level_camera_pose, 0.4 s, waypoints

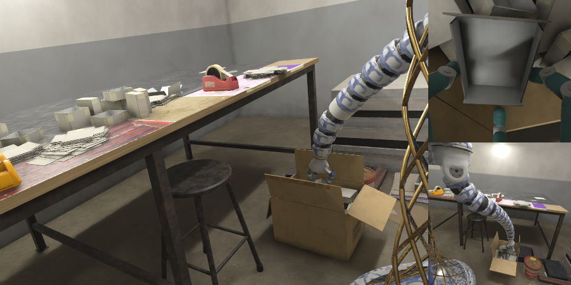R 386 758 1414, -10 97 24, -98 -13 11, 79, tips 0 -58 146, 38 24 147, -35 20 146. Camera 1009, -5 32 95, 99 15 0
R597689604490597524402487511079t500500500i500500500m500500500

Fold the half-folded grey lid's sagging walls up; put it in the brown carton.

R597693604490597524402487511065t500503501i497496500
